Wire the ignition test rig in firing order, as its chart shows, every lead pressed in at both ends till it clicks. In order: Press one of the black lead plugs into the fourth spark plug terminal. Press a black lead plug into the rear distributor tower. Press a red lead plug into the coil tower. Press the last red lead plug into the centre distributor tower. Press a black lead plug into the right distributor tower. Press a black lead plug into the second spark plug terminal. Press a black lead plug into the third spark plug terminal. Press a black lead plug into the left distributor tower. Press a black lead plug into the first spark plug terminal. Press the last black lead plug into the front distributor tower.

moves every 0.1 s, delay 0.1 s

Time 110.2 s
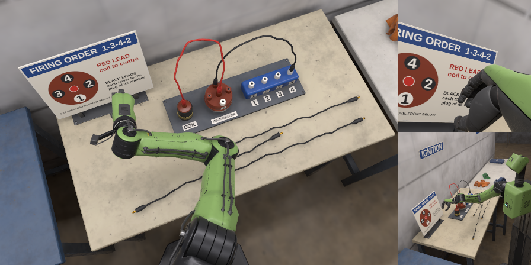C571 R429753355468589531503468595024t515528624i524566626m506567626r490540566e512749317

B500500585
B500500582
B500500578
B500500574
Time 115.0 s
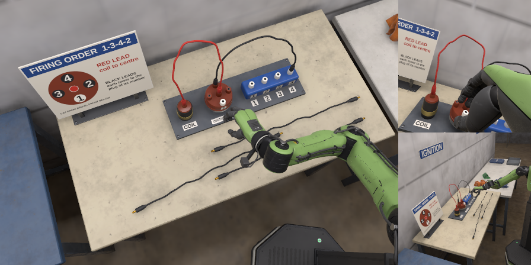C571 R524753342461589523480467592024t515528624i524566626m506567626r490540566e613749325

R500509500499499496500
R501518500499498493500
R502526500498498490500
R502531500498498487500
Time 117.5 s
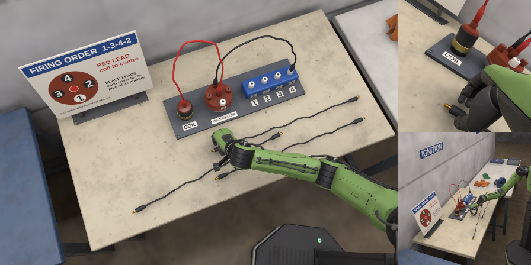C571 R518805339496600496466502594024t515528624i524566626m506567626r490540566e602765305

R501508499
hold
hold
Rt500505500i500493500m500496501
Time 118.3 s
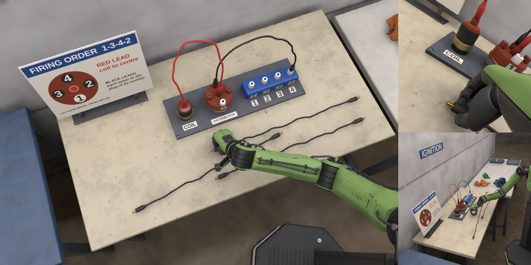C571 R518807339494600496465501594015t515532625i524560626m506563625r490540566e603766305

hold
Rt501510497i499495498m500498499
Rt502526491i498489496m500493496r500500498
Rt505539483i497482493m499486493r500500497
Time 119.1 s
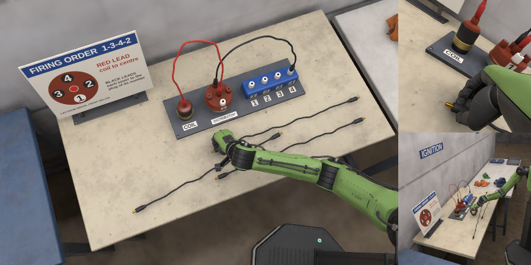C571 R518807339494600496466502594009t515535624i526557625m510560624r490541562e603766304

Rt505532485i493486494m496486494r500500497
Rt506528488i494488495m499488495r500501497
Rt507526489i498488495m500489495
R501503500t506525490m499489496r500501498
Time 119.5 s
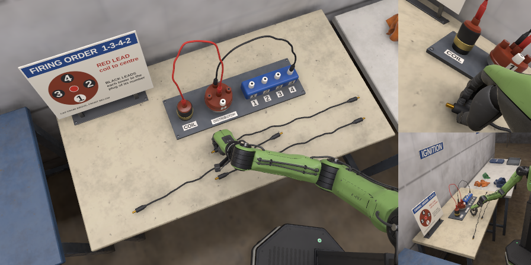C571 R518807338494600496465502594010t513534624i524558625m506560624r490541558e603766304

R499493499502496501500i498489496m499490496r500501499
R497482497505492503500i498488496m499489496r500501499
R495473497509486506500t505526490i497486495m500489495
R495473497511483507500
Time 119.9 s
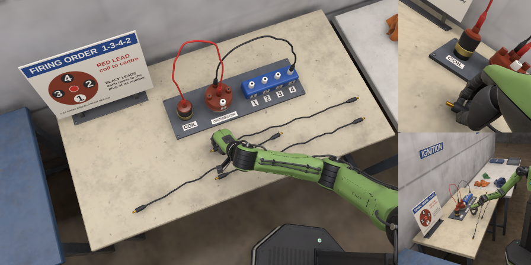C571 R517803338491600500459497591010t515535624i524559626m506560625r490542556e605766305

R494475500513480506500
R494478502515478505500t504524490
R495481506517477504500
R498483509518478503500t503523491i498486495m499490496
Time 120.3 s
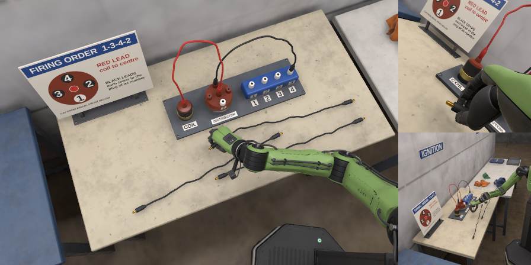C571 R514793339481597516435476572010t516535624i523559626m506560624r490543556e612764310

R499484512519478502500
R500486514520479501500
R501487515520479500500
R502488516520480499500t503522491
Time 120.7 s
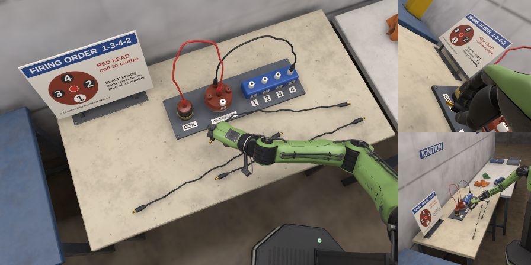C571 R513786345472590534418459540010t516534624i524559626m505560625r490543556e620758317

R502489516521480498500m500491496
R503490516521480498500t502522492i497487495
R503491514521480497500
R504491513520480497500
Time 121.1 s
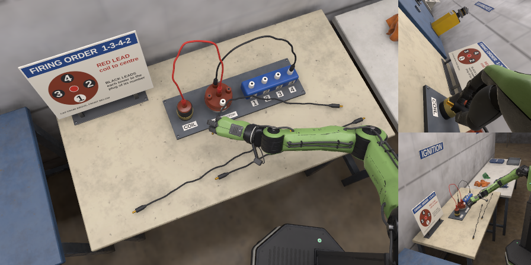C571 R514782352462578550411455502010t516534624i524559626m506560625r490543556e627749325

R504491512520480497500
R505491512520479497500
R506493511520479497500
R507493511519479497500
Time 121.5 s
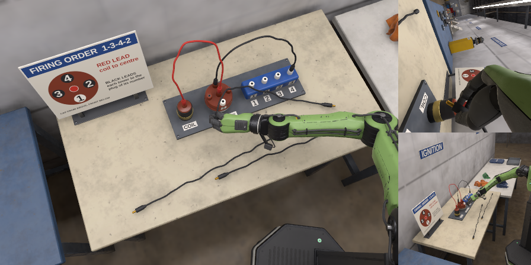C571 R515777357450565557414464465010t516534625i523559626m506559625r490543556e631738332

R507493511518478498500
R508493511517477499500
R510493510515476502500
R512493508514475504500
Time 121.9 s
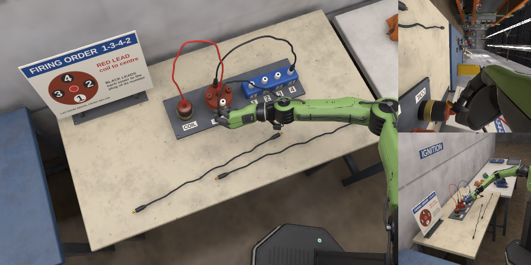C571 R518774362433551554430479432010t516534625i523559626m506559625r490543556e632727338

R515492506513475507500
R519492504513476509500
R523492506514478511500t501522492m500492496
R526493510516481513500
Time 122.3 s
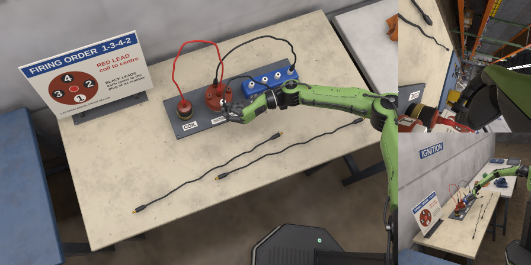C571 R524771364413535535459489410010t516534625i523559626m506559625r490543556e632722339

R523495524516491512500
R516498537515502511500
R504501541510512509500
R495504536504517507500
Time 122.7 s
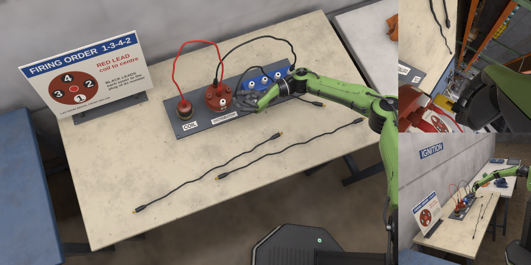C571 R532768375407513534467504406010t516534625i523559626m506559624r490543556e632725338

R489505528500517506500
R489504520498514505500
R493502511498508503500
R497501505
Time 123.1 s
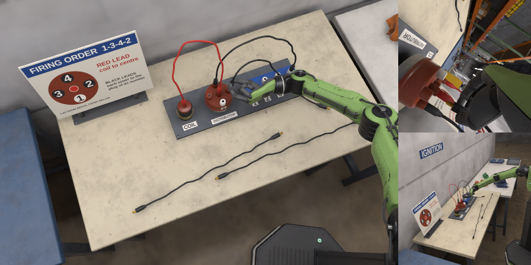C571 R529769386415506552448501415010t516534625i523559626m506559624r490543556e628733335

hold
R500500500500501500500
hold
R499502499499501500500t500522492
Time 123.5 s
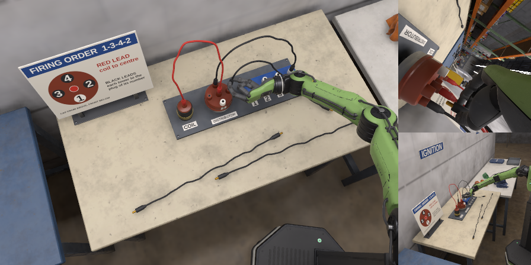C571 R529769387416506553446500416010t516534625i523559626m506559624r490543556e628734335

R497506499498503501500
R496510499498504501500
R497512499499504501500
R499511500500504500500
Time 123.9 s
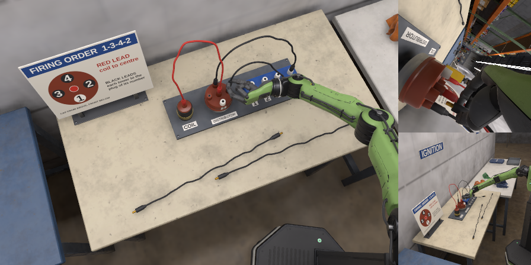C571 R528772387418506557443498418010t515534625i523559626m506560624r490543556e627736334

R500509500500503500500
R500507500500502500500
R500506499500502500500
R500505499
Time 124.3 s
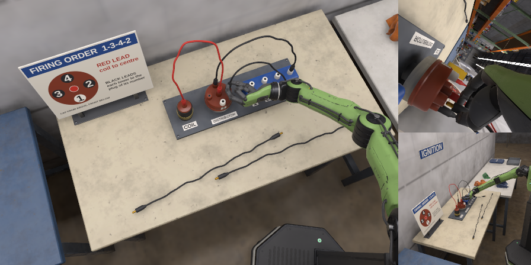C571 R528776387420506560440497420010t515534624i523559626m506560624r490543556e626739332

R500503499
R500502500500501500500
Rt502523491i498487495m500490495
R500501500
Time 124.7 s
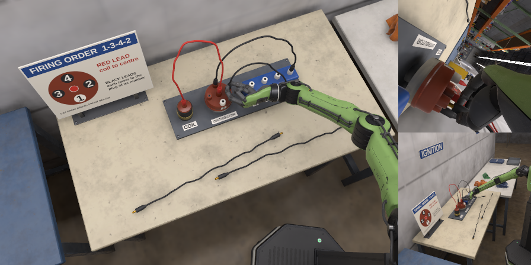C571 R528777387421506561439497421010t514534624i523559626m506560625r490543556e626741331

R500501500
hold
Rt503524491
Rt503525490i498486494m499489495
R500503501499501501500t505537482i497480491m499484492
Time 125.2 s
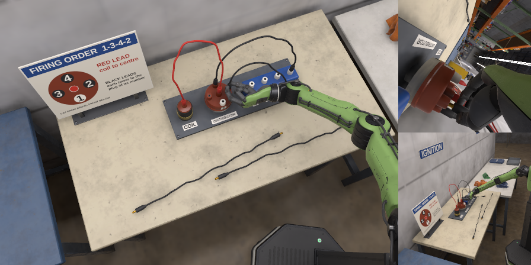C571 R528777387421506561439497421010t514534624i523559625m506560624r490543556e626741331

R500506502496502503500t506539480i496479491m499483491
R500509502496502503500t506539479i495479490m499482490
R501510502498502501500m498481490
R500509502499502500500t509539479i500478490
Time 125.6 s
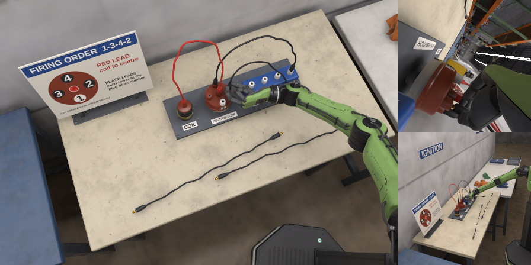C571 R528779387422505562438492422009t511534624i518558625m509559624r490543556e624743330

R501510502500503500500t511540479m497483492
R501511502
R502513503499503499500i495480491m499482490
R502512504
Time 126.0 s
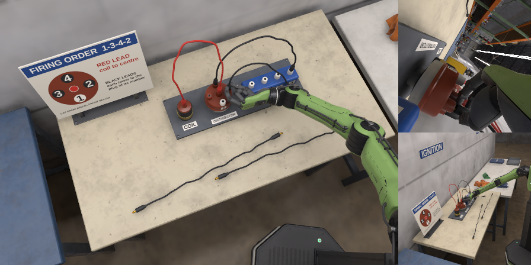C571 R527780387423504564436492424008t509535624i527556625m505560624r490543556e623745329

R503512504499502498500t511540478i491483492m498482491
hold
hold
Rt516538481i498478490
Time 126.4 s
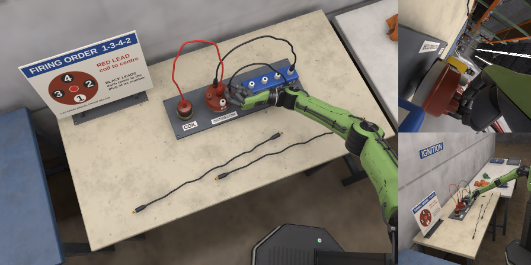C571 R527782387424505565435491424008t504536622i520558625m508560624r490543556e622745328

Rt514531487i501480492m498485493
R501503502500500499500t505513497i498493498m499494498
R500500501500498499500t498500500i493502500m500501500
R501499500t499499499i494503500m500502500
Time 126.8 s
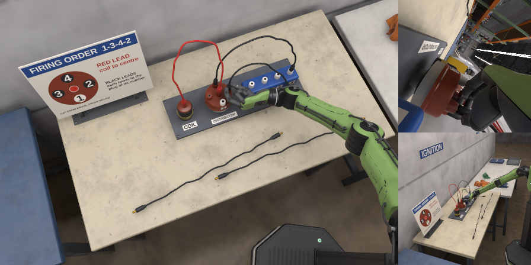C571 R527781387424505564436491424009t504535623i524558626m508561625r490543556e623745328

R501496500500498500500t500498499i498503499m500503499
R501492499503499497500t500497499i499504499m500503499
R500489499506499493500t505494501i500505500m500503500r500499504
R500492499505499494500t508496502i501502501m499500501r500498506
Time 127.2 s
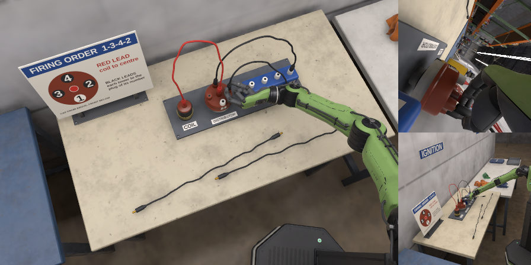C571 R528779387422506563437495422017t504532622i520563625m508565624r490543556e624744330

Rt508498502i502501501m499499501r500498506
Rt506500501r500499505
Ri502500500r500500504
Rt503505500i502495500m500496500r500500503
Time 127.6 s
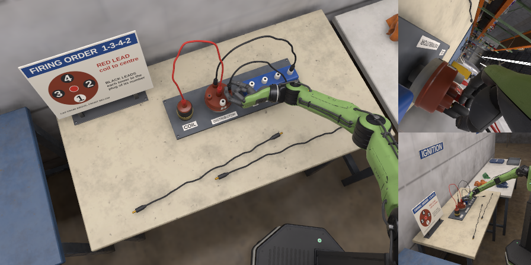C571 R527778387422507562438500422021t513529625i522565626m507564625r490540564e627740331

Rt502506500i501494500m500495500
Rt501506500i500493500m500495500
R500500500t500500499i500493500m500495500
Rt501508497i499495498m499496498
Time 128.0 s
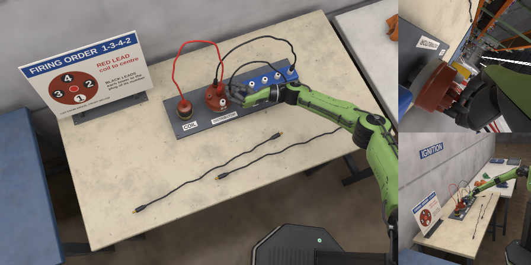C571 R528778387422507562438500422013t515532625i524560627m507560626r490540566e627740331

Rt503524491i498488495m499490495r500500498
Rt505538482i496483491m499485491r500500497
Rt506541478i496480490m499483490r500500497
Rt506540479i496479490r500500497
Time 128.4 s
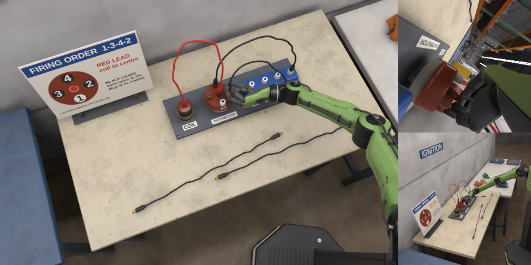C571 R527778387422507562438500422009t515534624i523558625m508558625r490540564e626740331

Rr500500497
Rm495482491r500500497
Rr500500497
hold
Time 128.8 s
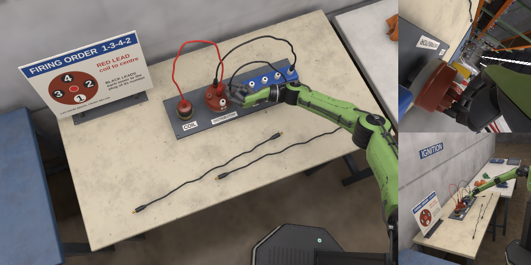C571 R528778387422507562438500422009t514534624i522558625m507558625r490540560e626740331

Rr500501497
hold
hold
R499499499t506539479r500501499
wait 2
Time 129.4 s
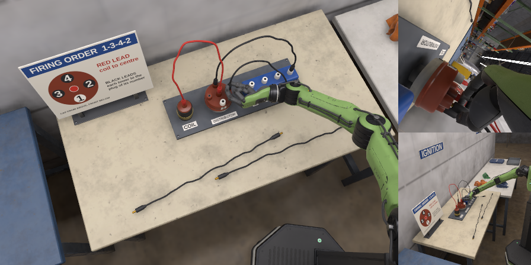C571 R528778387422507562437500422009t514534624i522558625m505558625r490542556e627740331

R500500500497500503500
R500502500494500505500
R500504501494501504500
R500507500497502501500
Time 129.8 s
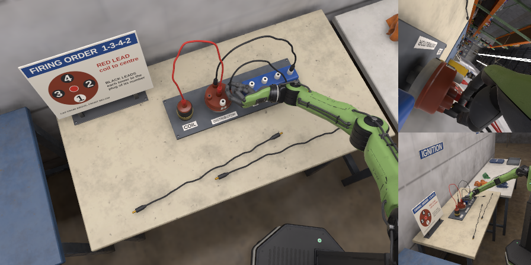C571 R528779387422507562438493422009t513534624i522558625m505559625r490542556e625742331

R501509501499502500500
R501511501500502500500
R501513502500503499500
R502514502
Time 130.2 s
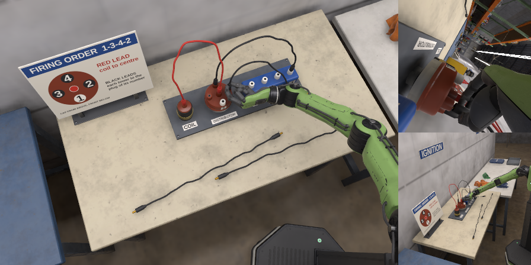C571 R527779387423506563436492423009t510535623i521558625m505559625r490542556e624744329

R502513503t511538480m500480489r500501500
hold
Rt510539480
hold
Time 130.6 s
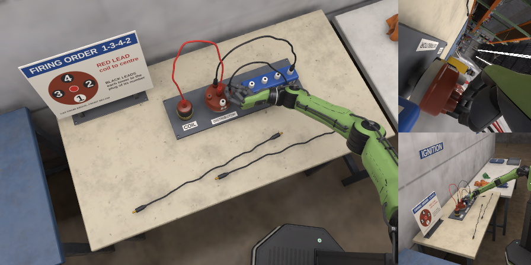C571 R527780387424506564435492424009t511535623i521558625m508559625r490543556e623745329

R502510502t507530487i499484494m497485493
R501504501499499499500t503511497i500494498m498495498
R499499500500498499500t500499500i500501500m500501500
R499498500500498499500t501498500i499502500m501502500
R501497499501498499500t500498500i499503500m501503500
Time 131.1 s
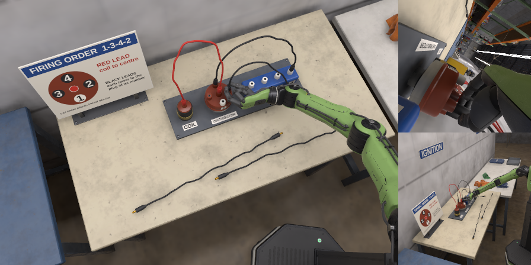C571 R527780387423506563437492423012t510532624i522559625m508560625r490543556e624744329

R505496495502496499500t500497500i499504500m501504500
R508496492503494498500t502495500i501505500m499505500r500498504
R511496488504491496500t504495500m499503500r500499505
R512495485504489493500t504498501r500499505
